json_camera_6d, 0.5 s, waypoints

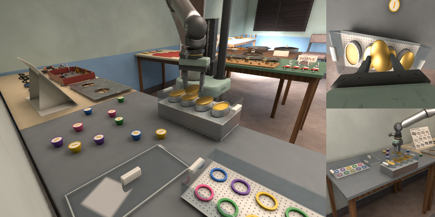R 124 -87 708, 4 90 44, -87 -19 46, 56. Base. Camera 405, -4 -90 -43
{"arm": {"position": [0.124, -0.087, 0.708], "rotation": [-0.491, 0.397, -0.775, -0.870, -0.187, 0.456], "gripper": 0.056}, "base": [0.000, 0.000, 0.000]}

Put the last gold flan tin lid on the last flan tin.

{"arm": {"position": [0.227, -0.045, 0.675], "rotation": [-0.686, 0.337, -0.645, -0.726, -0.273, 0.631], "gripper": 0.052}, "base": [0.000, 0.000, 0.000]}
